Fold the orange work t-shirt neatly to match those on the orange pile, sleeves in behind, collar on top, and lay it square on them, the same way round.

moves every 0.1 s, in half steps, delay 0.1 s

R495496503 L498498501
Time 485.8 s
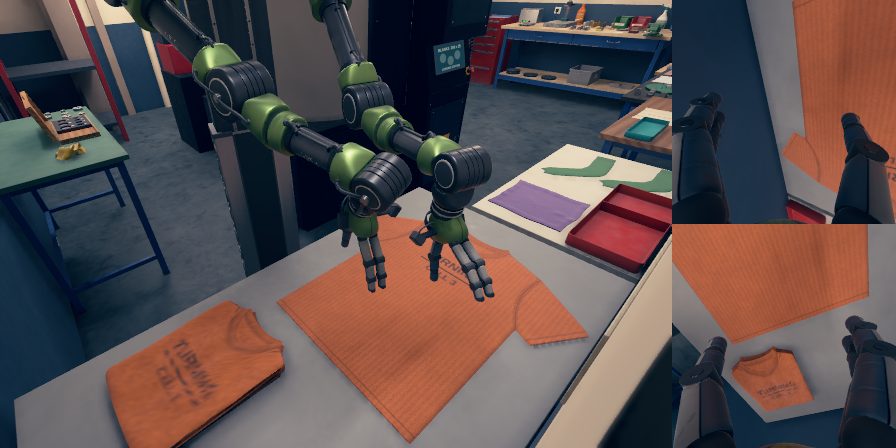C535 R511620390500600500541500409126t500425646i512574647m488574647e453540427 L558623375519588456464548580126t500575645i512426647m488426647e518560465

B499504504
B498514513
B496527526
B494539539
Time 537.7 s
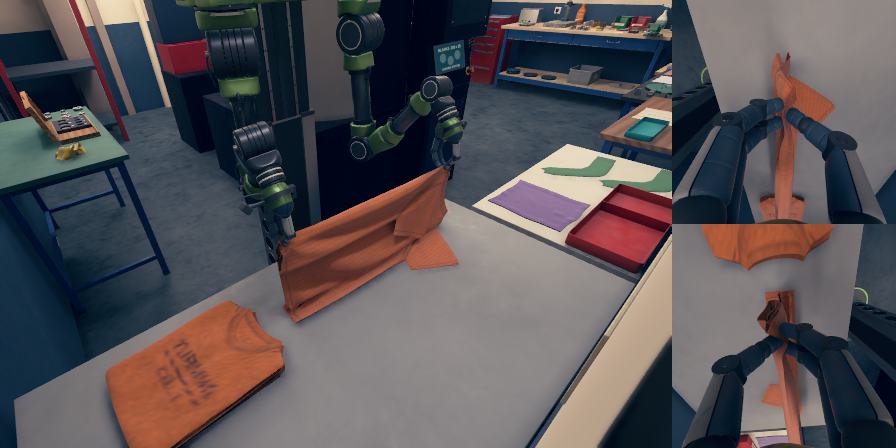C535 R466623415499600500440500580000t500492645i512503646m488503646e437627489 L586624510500600500558500418001t500510646i512492646m488493646e525627561

hold
L500498502
hold
hold
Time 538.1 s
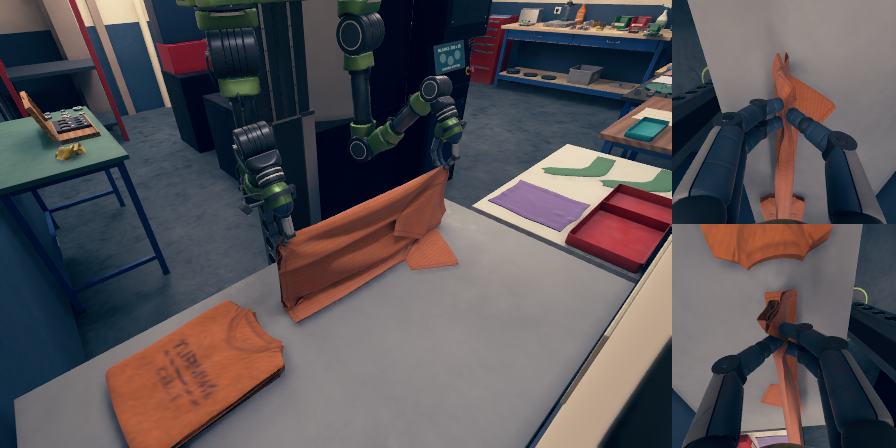C535 R466623415499600500440499580000t500492645i512503646m488503646e437627489 L586624510500600500557500418001t500510646i512492646m488493646e525627562

hold
hold
hold
hold
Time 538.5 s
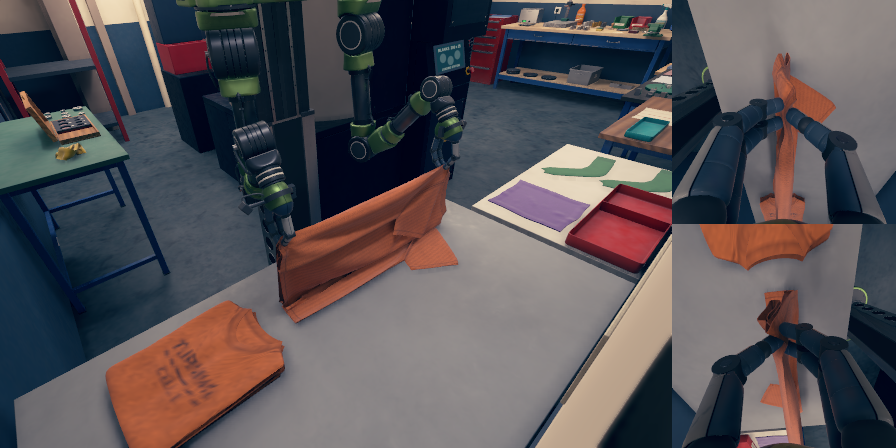C535 R466623415499600500440499580000t500492645i512503646m488503646e437627489 L586623511500600500557500418001t500510646i512492646m488493646e525627561

hold
hold
hold
hold
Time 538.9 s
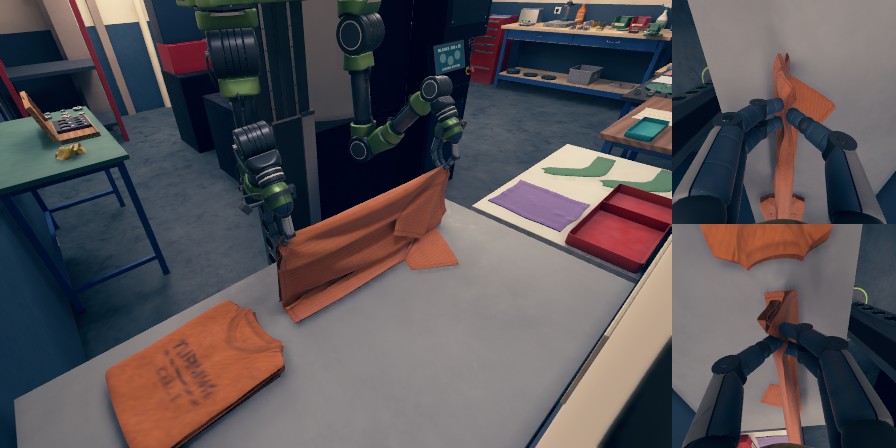C535 R466623415499600500440499580000t500492645i512503646m488503646e437627489 L586623511500600500557500418001t500510646i512492646m488493646e525627561

hold
hold
hold
R497484503499502498500 L500492502500502498500
R499470504499504498500 L499486504500504498500
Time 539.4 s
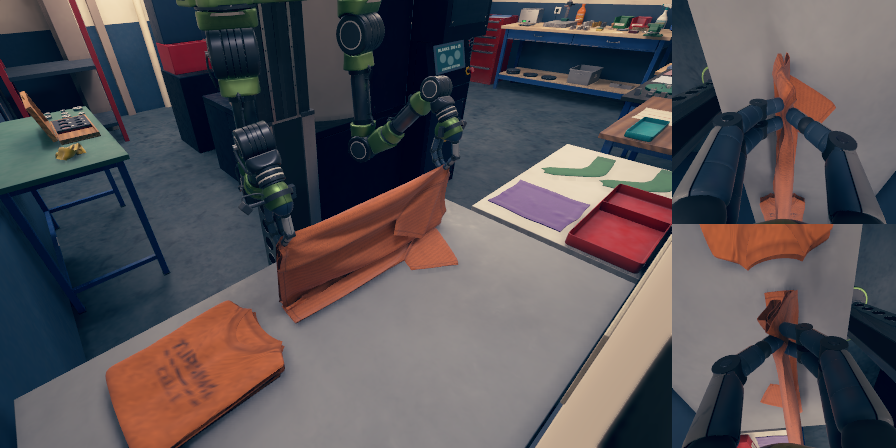C535 R466623415499600500440499580000t500492645i512503646m488503646e437627489 L586623511500600500557500418001t500510646i512492646m488493646e525627561

R500456502500504500500 L500480502
R500454500503502503500 L500478502
R500456498 L500478498502502500500
R500462498 L500480498
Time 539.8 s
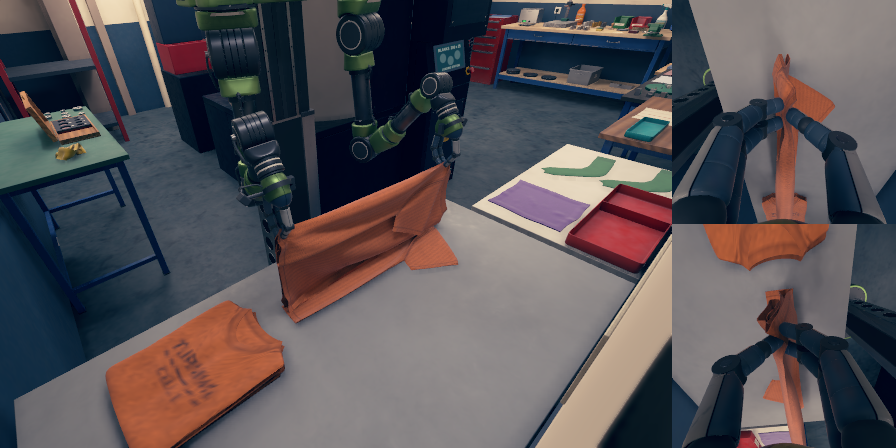C535 R466617415499600500441499581000t500492645i512503646m488503646e439627484 L586621511500600500556500417001t500510646i512492646m488493646e527627560

R500472500504500501500 L500484498501500502500
R500478500 L500488500501500502500
hold
L500494502
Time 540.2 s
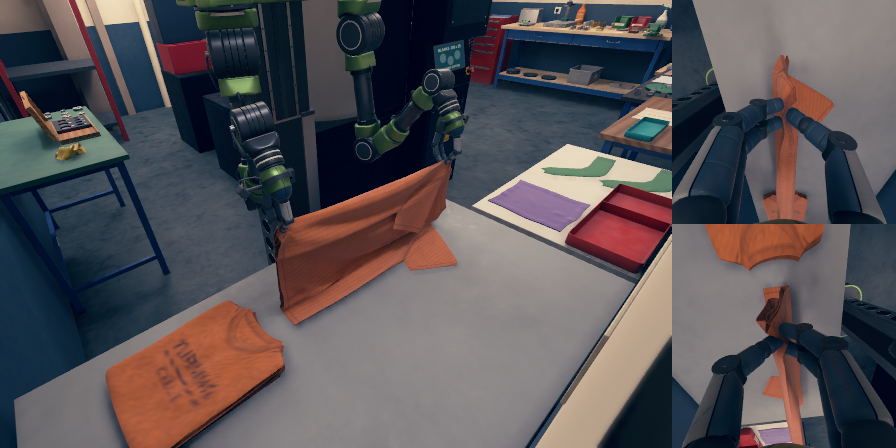C535 R466613415499600502441497581000t500492645i512503646m488503646e441626478 L586618510499600501556501417001t500510646i512492646m488493646e530627558

hold
hold
hold
hold
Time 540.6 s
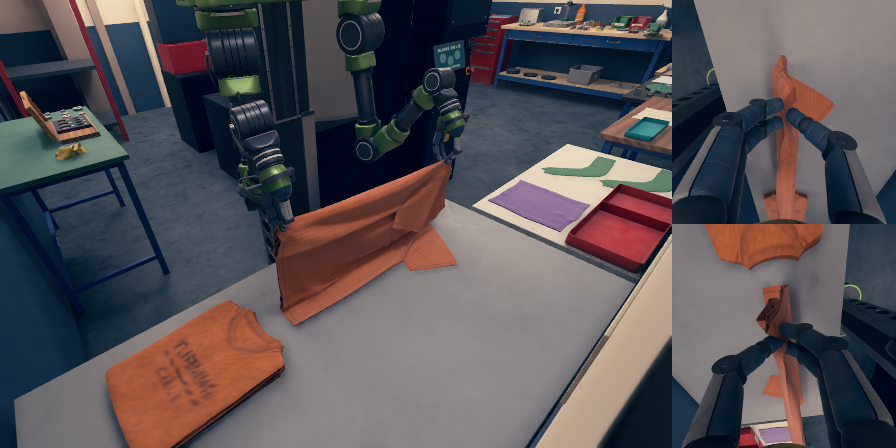C535 R466612415499600503441497581000t500492645i512503646m488503646e441625476 L586618510499600501556502417001t500510646i512492646m488493646e530626558

hold
hold
hold
hold
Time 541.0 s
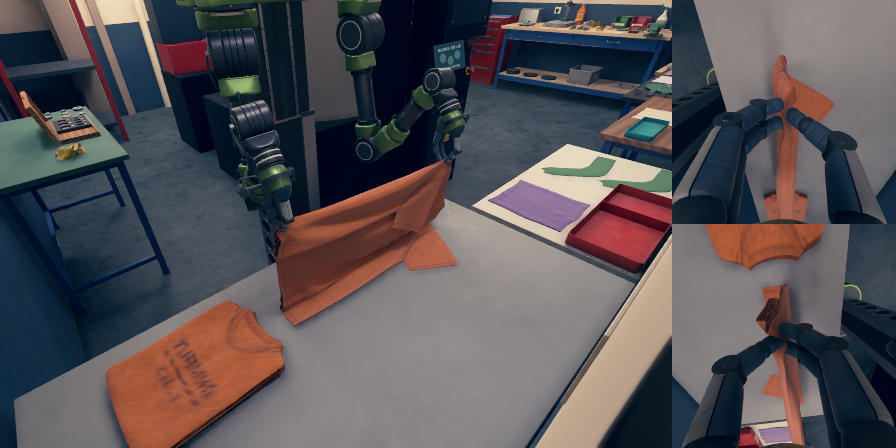C535 R466612415499600503441497581000t500492645i512503646m488503646e441625476 L586618510499600501556502417001t500510646i512492646m488493646e530626558

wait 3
R494512509500502502500 L496506507502500500500
R488528514 L490514514
R483544520 L484522521503500503500
R480550524500500502500 L482526524
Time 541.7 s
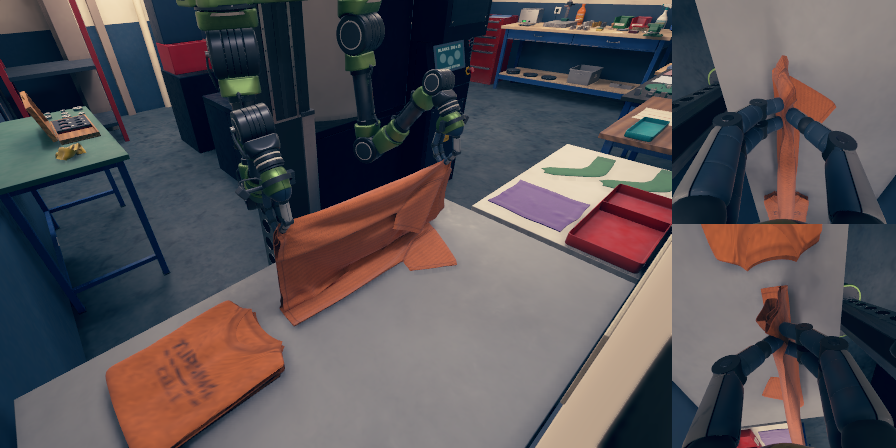C535 R466615416498600503442497581000t500492645i512503646m488503646e440626479 L585619511499600502556503417001t500510646i512492646m488493646e529627558

R480552522 L482528522
R485550517 L486528515500500500500
R495548505 L497532505
R506546493 L508536492
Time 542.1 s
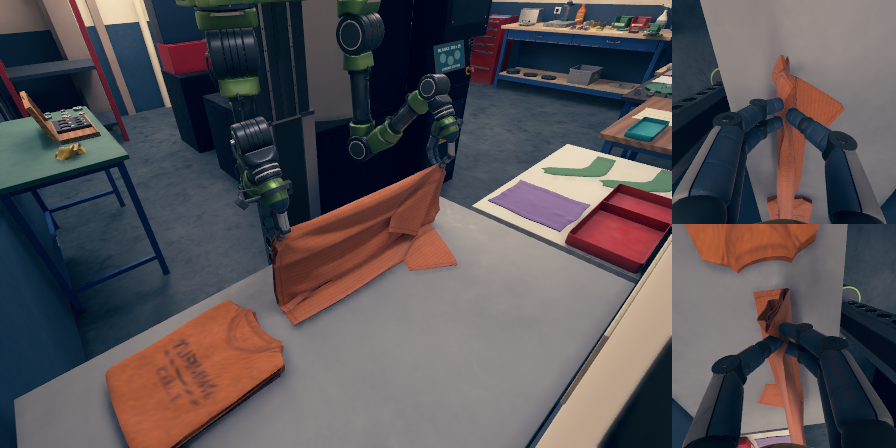C535 R463623419497600503442496581000t500492645i512503646m488503646e437627489 L583624514498600503556504417001t500510646i512492646m488493646e524627562

R518550476501500502500 L520546476502500500500
R530554464505500503500 L530552464503500503500
R536558455507500506500 L536558455505498503500
R541558451507500506500 L541560452507498506500
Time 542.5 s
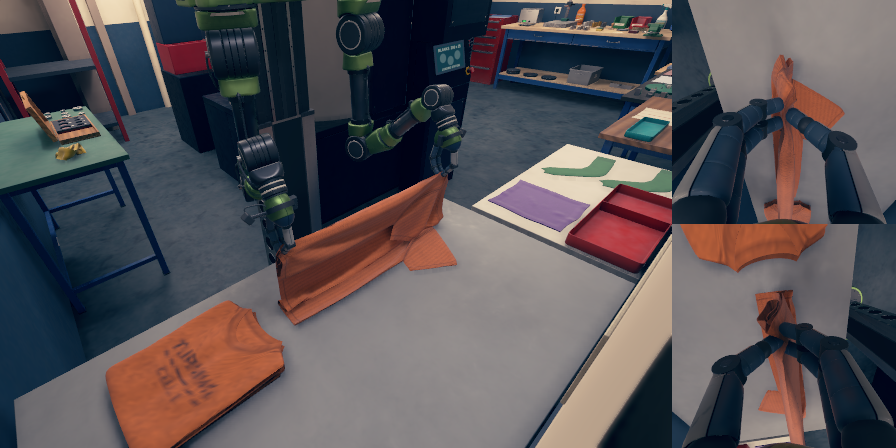C535 R466631415496600504442494581000t500492645i512503646m488503646e436627492 L586631510497600504556505417001t500510646i512492646m488493646e523627563

R541560451507498506500 L541560452507498506500
R541560451507498506500 L541558452507498506500
R539560452507498506500 L539558452507498506500
R539560452507498506500 L541558452507498504500
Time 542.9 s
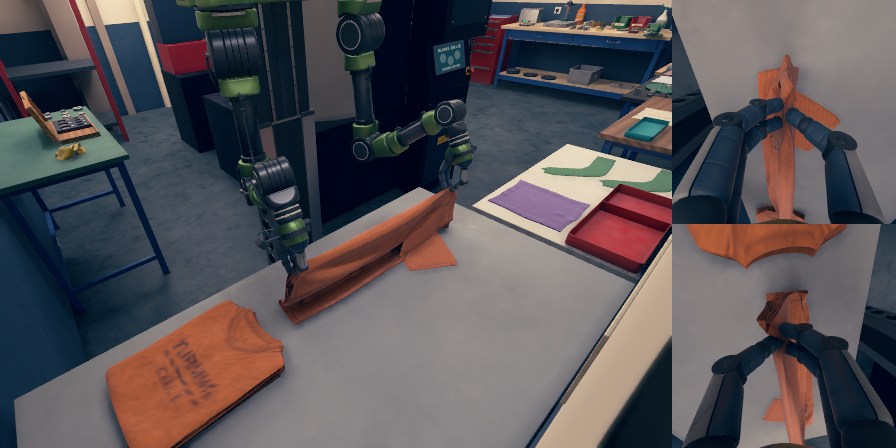C535 R473641407492599509441488580000t500492645i512503646m488503646e438627487 L593641502493599509556511418001t500510645i512492647m488493646e527627559

R539560452505500503500 L541560451507498504500
R539560450505500503500 L539560450507500504500
R539560450507500506500 L541560451507498506500
R541558451507498506500 L541558452507498506500
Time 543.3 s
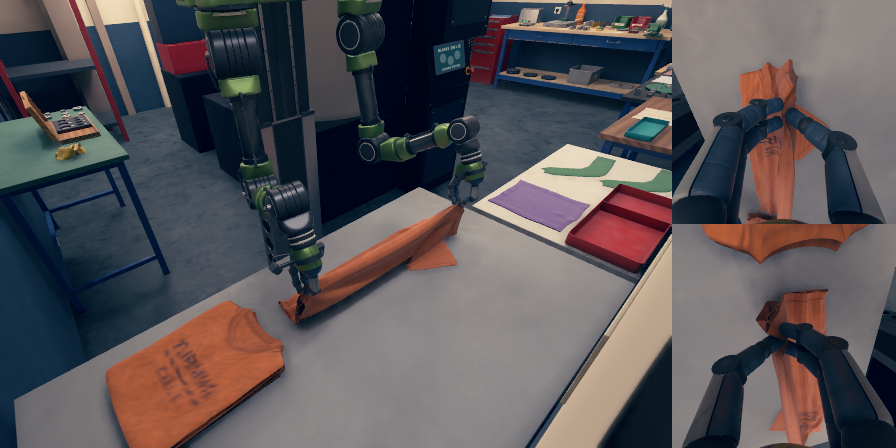C535 R479651399489599513441483579000t500492645i512503646m488503646e442626480 L599651494490599513557517419001t500510645i512491647m488493646e533626554

R541558451507498506500 L541558452507498506500
R541558451507498506500 L539558452507500504500
R539560452505498505500 L539560452505500503500
R539560452505500505500 L541560452505498503500
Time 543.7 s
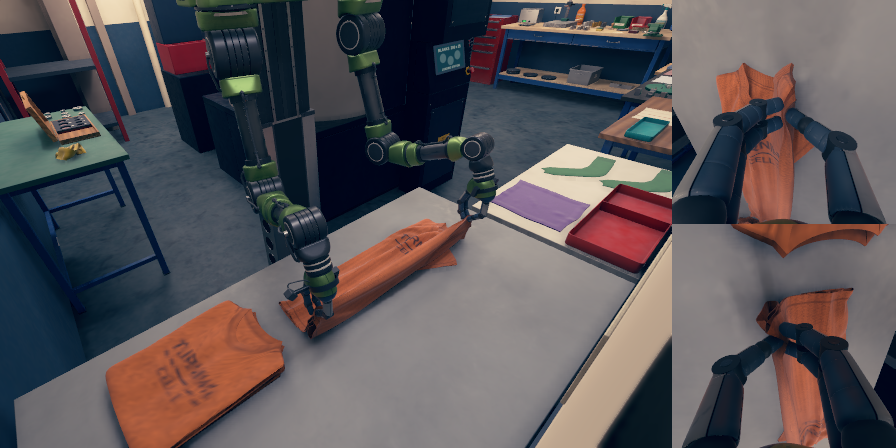C535 R486661391485597518441477578000t500492645i512503646m488503646e446624472 L606661486486597518556523421001t500510645i512491647m488493646e540623547

R539560452505500505500 L541560452507498506500
R541558451507500504500 L541558452507498506500
R541558451507498504500 L541558451507498506500
R539556452507498504500 L539556452507498504500
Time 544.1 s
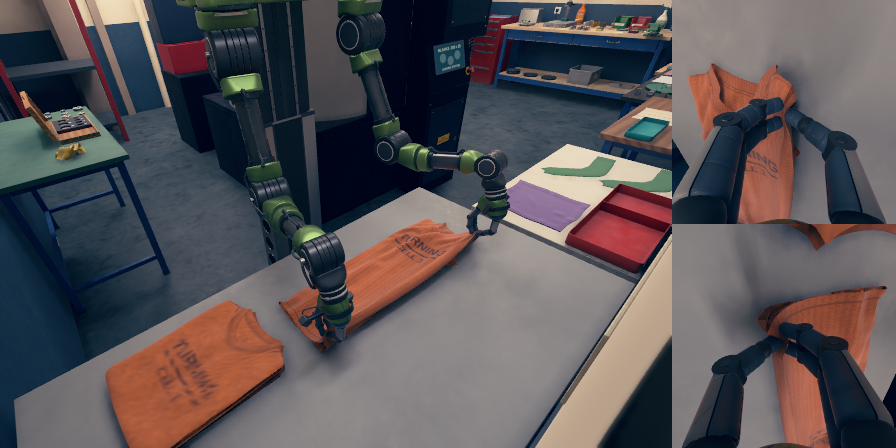C535 R492671383482596521442472577000t500492645i512503646m488503646e452620463 L613671479482596522556528422001t500510645i512491647m488493646e548619540

R535548457507498506500 L535546457505498503500
R530536464505498505500 L530536464505498503500
R524522469505500505500 L526522471505498503500
R518514476505500505500 L520514476507500504500
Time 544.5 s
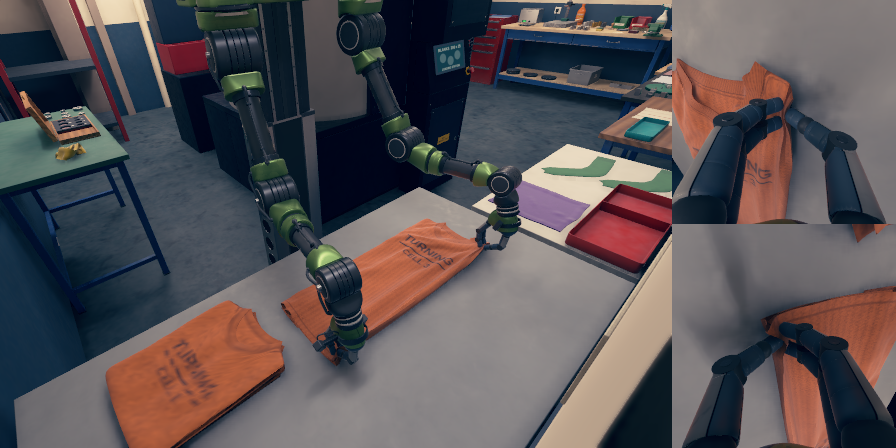C535 R498679376478594525442467574000t500492645i512503646m488503646e458614452 L618678472479595525556533424001t500510645i512491647m488493646e556613531

R512506484 L512506484505500503500
hold
hold
L500498502
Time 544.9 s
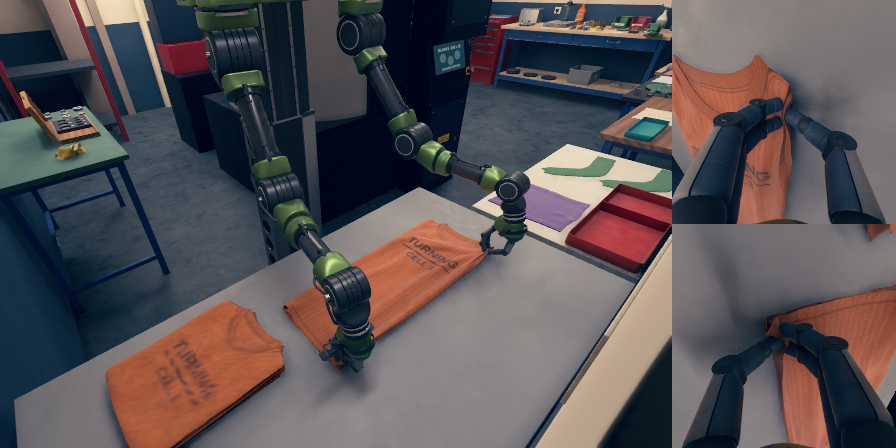C535 R500680373476593527443464574000t500492645i512503646m488503646e461610447 L621680469477593528556536425001t500510645i512491647m488493646e561608526

hold
hold
hold
R502498499502498499500t500524486i500483490m500482490 L502498499t500475485i500520489m500519490
R505496495t500501497i500505499m500504499 L503498495498500500500t500497496i500499497m500497498
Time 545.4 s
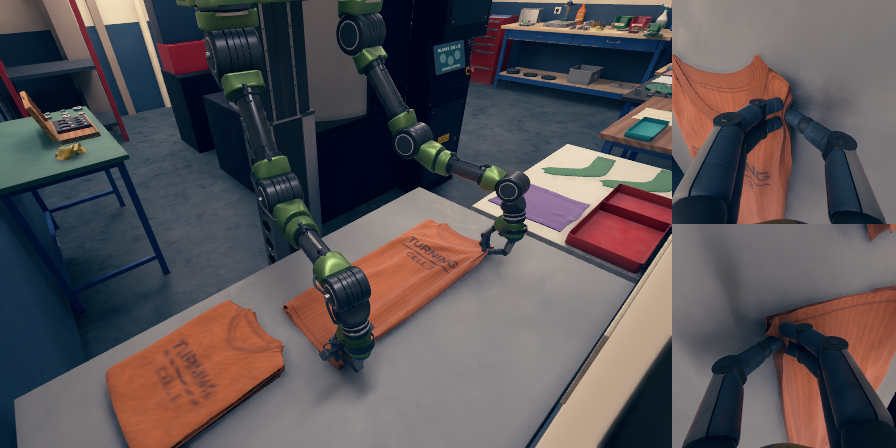C535 R500680374477593527443464574000t500492645i512503646m488503646e461610447 L621680469477593528556536425001t500510645i512491647m488493646e561608526

R508496494500498498500t500476501i500528501m500531501 L506496493t500525501i500475500m500474501
R508496494497500497500t500465501i500535501m500538500 L506496493497500497500t500533502i500470501m500467501
R508494494495500495500t500466501i500530501m500533500 L506494493495500497500t500534501i500468500m500468500
R506492493495500495500t500482500i500520499 L506494493495500497500t500518499i500482499m500482499
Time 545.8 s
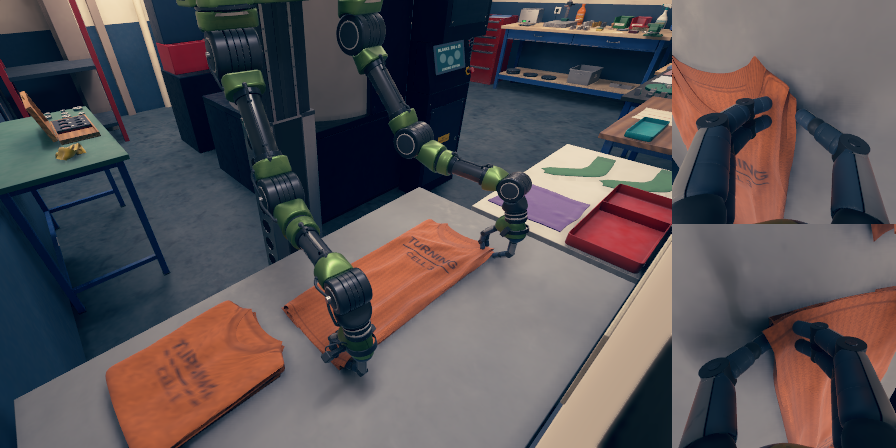C535 R501680372477593528442464573036t500472646i512524647m488527647e462609445 L622680468478594527556535425038t500529646i512473647m488473647e562607525

R505494495493500494500t500488500 L503494495493500494500t500511499i500492499
R505492495493500494500t500492500 L503492495493500494500t500507500i500498500m500498500
R505488495491500494500t500494500 L503486495492500492500t500504500
R503480497490500491500 L503478497490500491500t500499500
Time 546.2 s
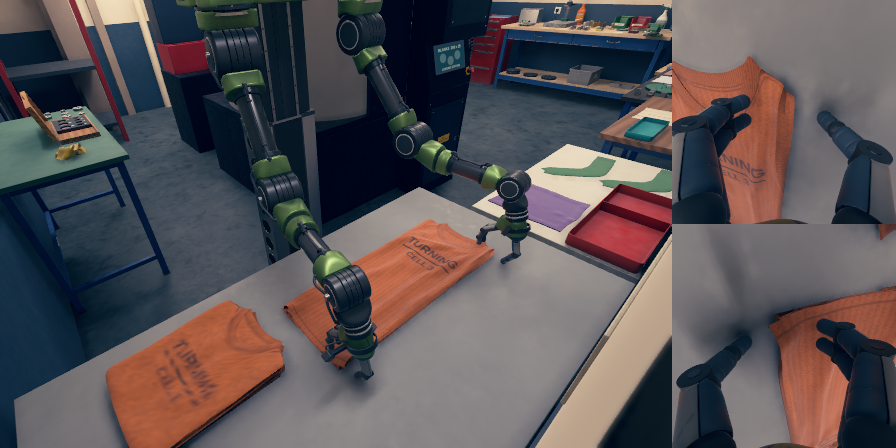C535 R503679371480595524441469574073t500454645i512544647m488544646e462610446 L623679467480595524557531424074t500547645i512456646m488456647e561608526

R500466502488500491500t500502500 L500466502488500491500
R495454505486500488500t500504500 L497454505486500490500
R491436510484500488500 L491438512484500488500
R485424517483500485500 L485424517483500485500t500499500
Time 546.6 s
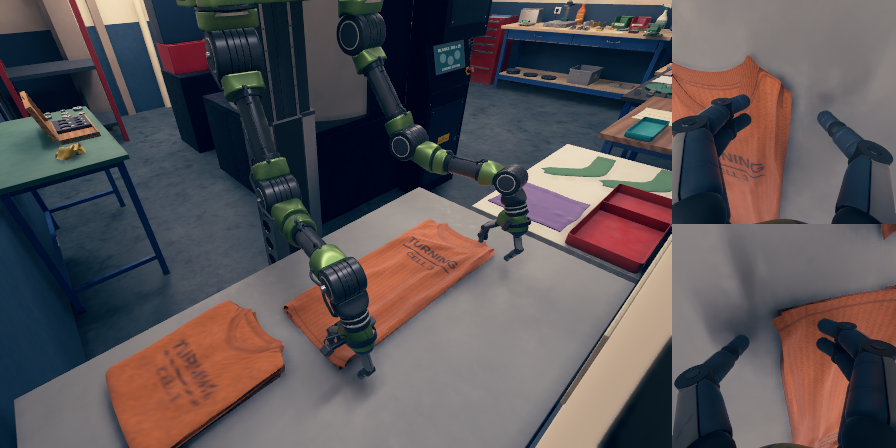C535 R503675371485597518440476576074t500453645i512544646m488544646e459613450 L623674466485597518558523422074t500547645i512456646m488455647e558611529

R477412527483500485500 L477414527481500485500
R468406537481500485500 L468406537481500485500
R459404549481500485500 L459404549481500485500
R455408555483500485500 L455410555483500485500
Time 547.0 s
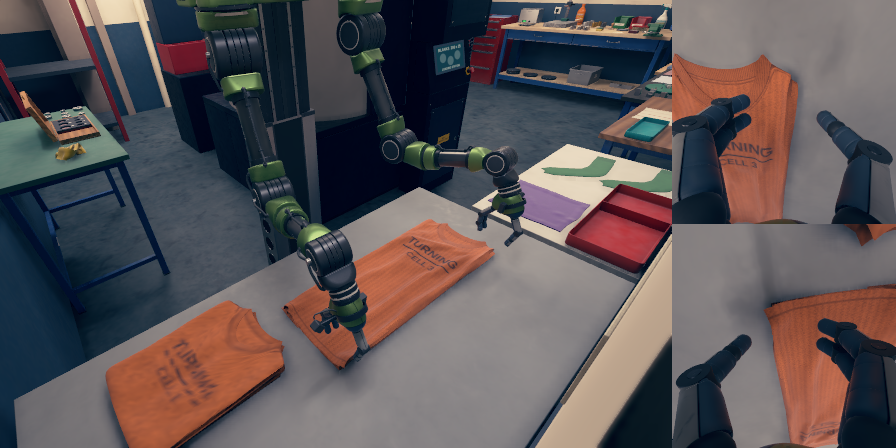C535 R501662373493599509438489578073t500454645i512544646m488544646e454618458 L621662469493599508560510420073t500546645i512456646m488456647e551618537

R465434543488500489500 L464434545488500491500
R479462526
hold
L498498501500500500500
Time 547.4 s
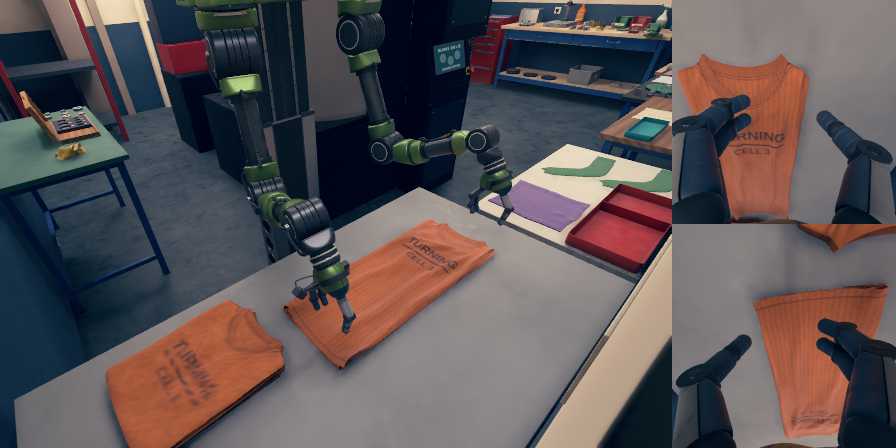C535 R495650380500600500438500578073t500454645i512544646m488544646e448622467 L615650476500600500560500420073t500546645i512456646m488456647e543622544

L500500500
hold
R497498503 B500500497
B500500487
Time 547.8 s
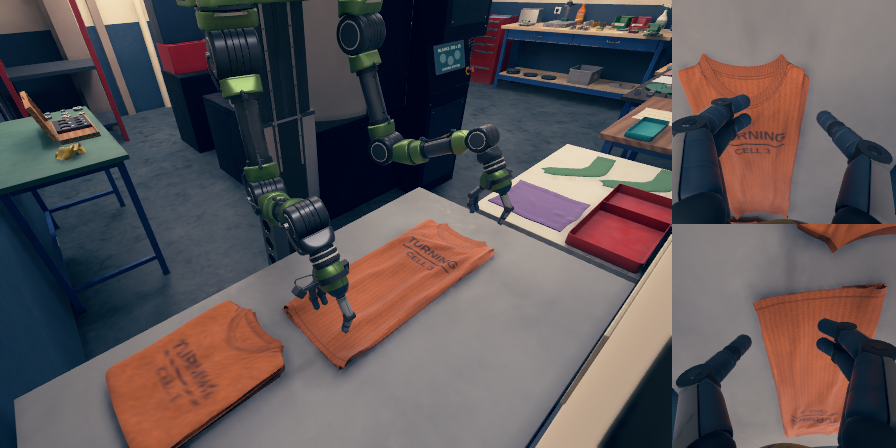C535 R495650380500600501438500578073t500454645i512544646m488544646e448623467 L615650476500600500560500420073t500546645i512456646m488456647e543622545

B500500471
B500500456
B500500444
B500500434
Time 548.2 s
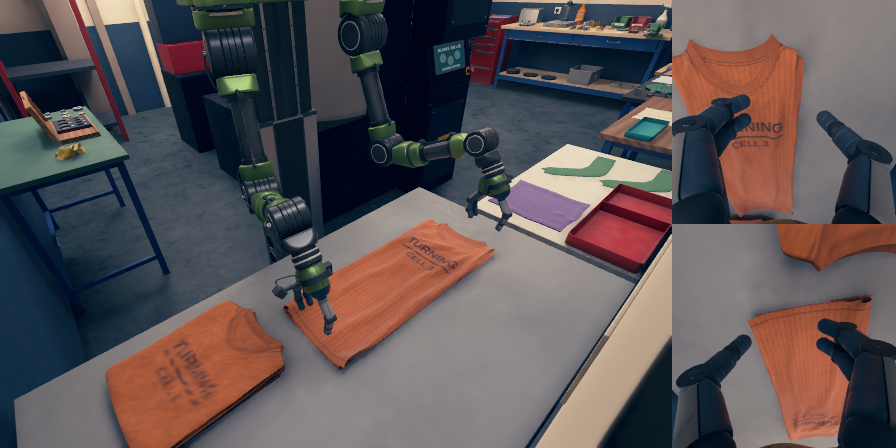C535 R483650379500600501444500583073t500454645i512544646m488544646e443623469 L610650465500600500554500416073t500546645i512456646m488456647e543622539

B500500427
B500500424
B500500424
B500500428
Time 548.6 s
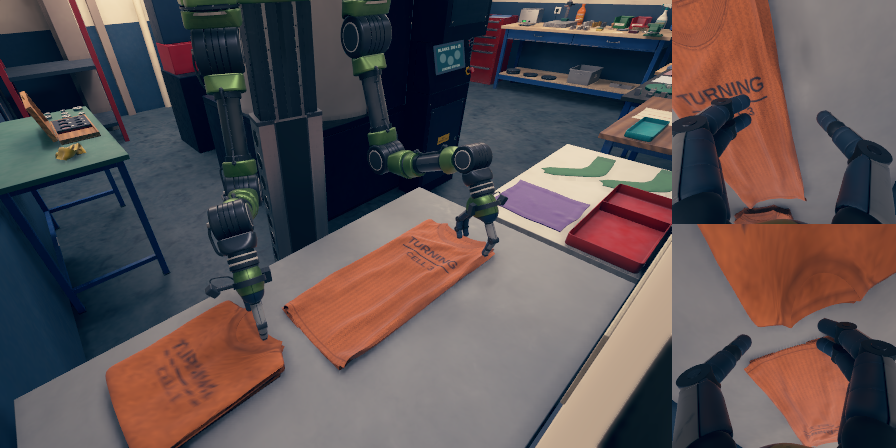C535 R449650378500600501461500592073t500454645i512544646m488544646e428623475 L591650438500600500536500407073t500546645i512456646m488456647e540622523

B500500435
B500500446
B500500459
B500500474
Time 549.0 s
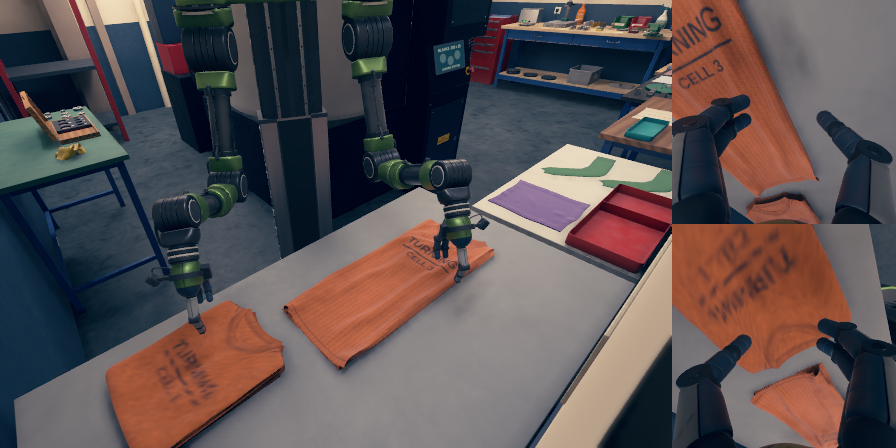C535 R418650384501600501479500598073t500454645i512544646m488544646e415623483 L568650416500600500518500402073t500546645i512456646m488456647e535622510

hold
hold
hold
hold
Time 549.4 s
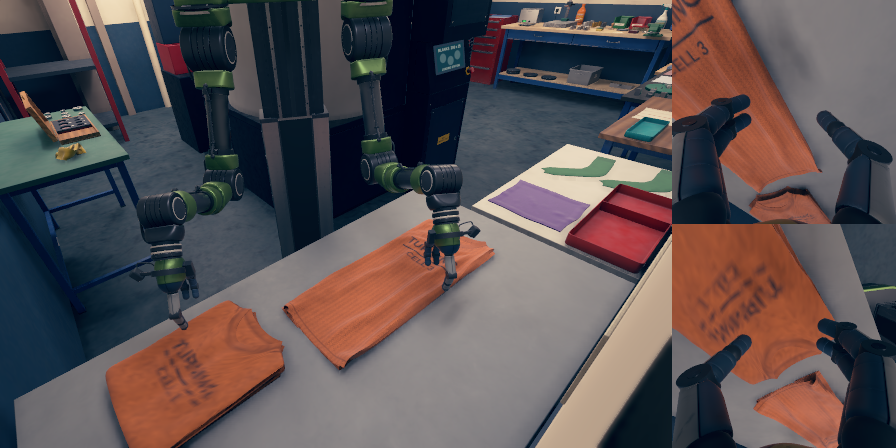C535 R411650387501600500484500599073t500454645i512544646m488544646e413623485 L562650411500600500513500401073t500546645i512456646m488456647e533622506

hold
R503498505500498500500
R521498516500488500500 L499498504500506500500
R544498532498476500500 L498498508500512500500
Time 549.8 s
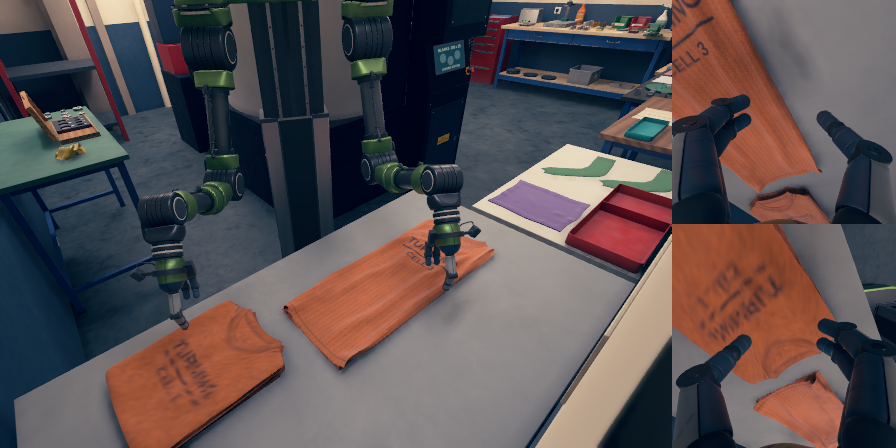C535 R411650387500600501484500599073t500454645i512544646m488544646e413623485 L562650412500600500513500401073t500546645i512456646m488456647e533622507

R564500543498466500500 L498500510500516500500
R574498550498462500500 L497500512500518500500
R581500553500460500500 L495500511500520500500
R583500556500458500500 L495500511500520500500
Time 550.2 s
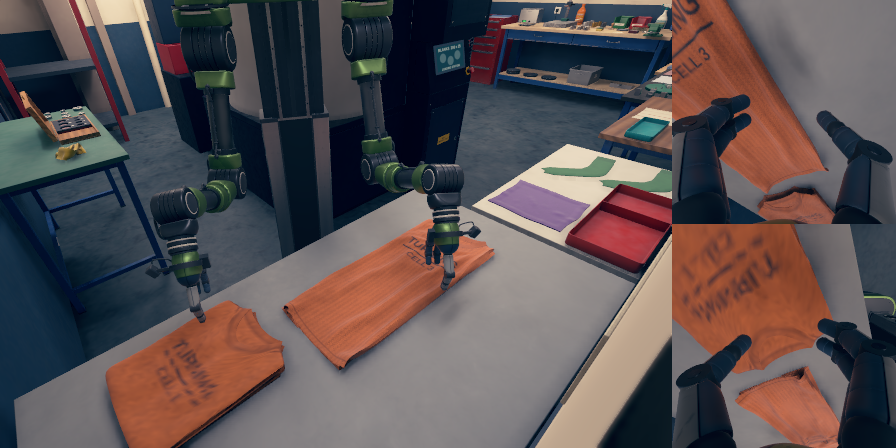C535 R419650392500600500469500595073t500454645i512544646m488544646e414624490 L562650413500600500506500400073t500546645i512456646m488456647e533622507

R585502556500454500500 L495502511500522500500
R588502559500452500500 L495502511500522500500
R590504562500452498500 L495502511500524500500
R594504563500452498500 L495502513500524500500
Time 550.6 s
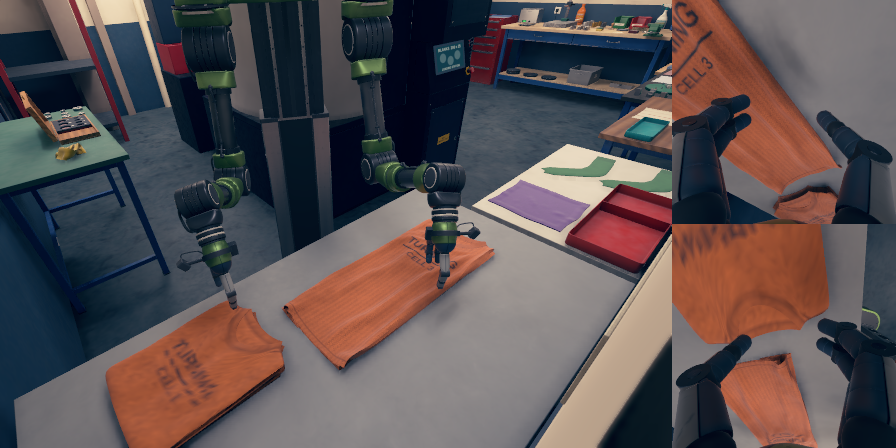C535 R433650401500600500447500585073t500454645i512544646m488544646e416625496 L561650414500600500494500400073t500546645i512456646m488456647e533623508

R596506563500450498500 L495504513500524500500
R596506563500450500500 L495506513500524500500
R597508566500448500500 L495508513500524500500
R599508566500448498500 L495508513500524500500
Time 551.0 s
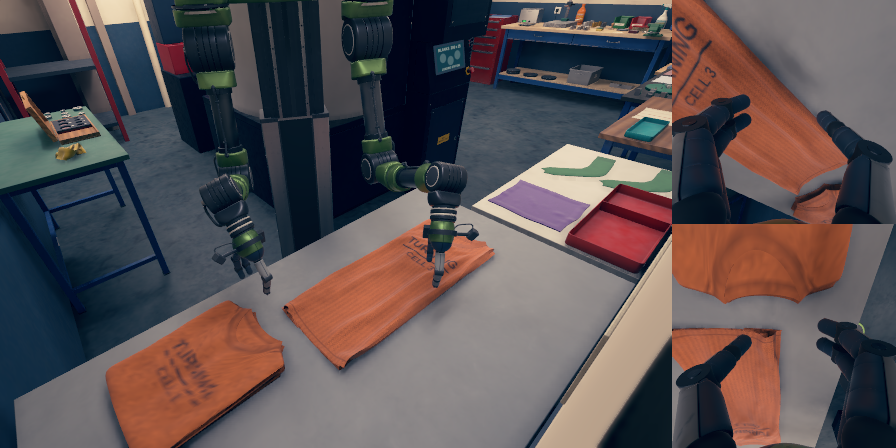C535 R448651411500600499426500567073t500454645i512544646m488544646e417626502 L561651416500600500481500402073t500546645i512456646m488456647e533623509

R599510566502448499500 L495510513500524500500
R599510566502448499500 L495510513500526500500
R599512566500448498500 L495512513500526500500
R601512566500446498500 L495512513500526500500
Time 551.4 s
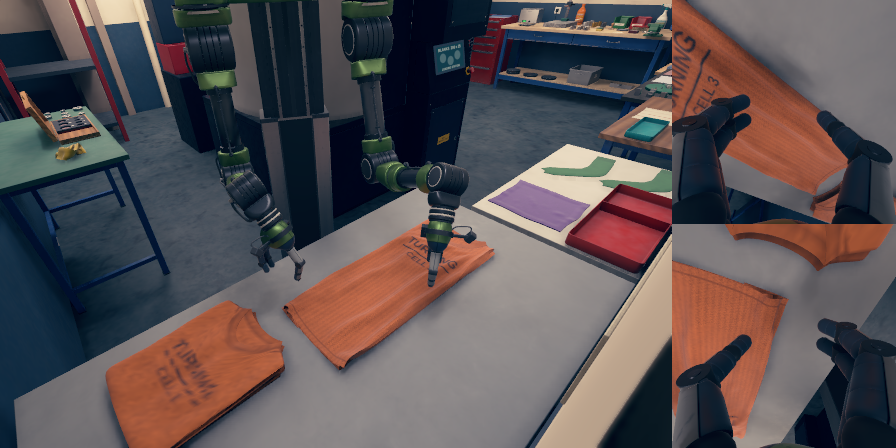C535 R464653421500600500410500543073t500454645i512544646m488544646e418627504 L560653418501600500468500405073t500546645i512456646m488456647e533623510

R600514568500446498500 L495514513500526500500
R599514566500448498500 L495514513500524502500
R599518566500448498500 L495516513500524502500
R597518566500448498500 L495518513500524502500
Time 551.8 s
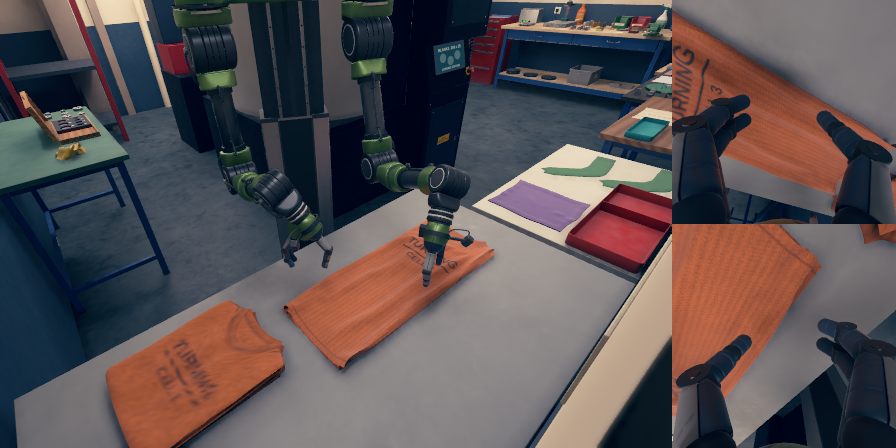C535 R480655431500600500401500515073t500454645i512544646m488544646e420627505 L559655419501600500455500411073t500546645i512456646m488456647e533623511

R595520565500448500500 L493520513500524500500
R594520563500450500500 L493522513500524500500
R594522563500452498500 L493522513500524500500
R592524562502452499500 L495524511500524500500
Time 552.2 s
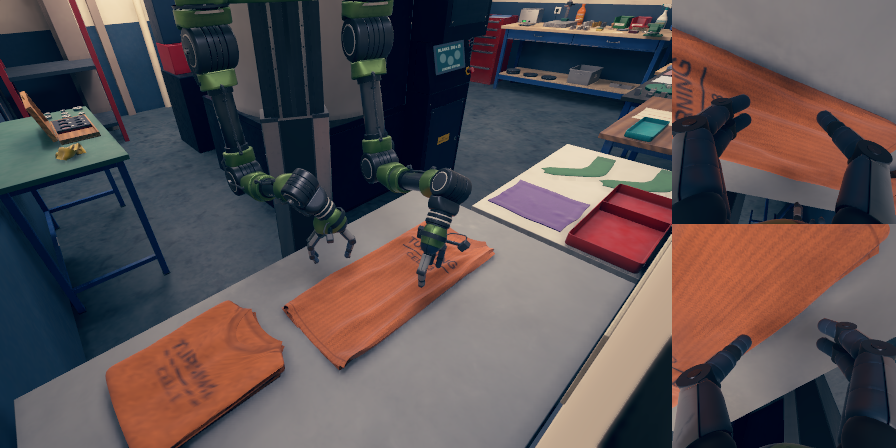C535 R496658441499600499401499486073t500454645i512544646m488544646e424626503 L558658421500600500443500418073t500546645i512456646m488456647e533624512

R588526559502454499500 L495526511500522500500
R584528558500454498500 L495528511500522500500
R583530556500456498500 L495530511500522500500
R579532555500458498500 L495530511500520500500
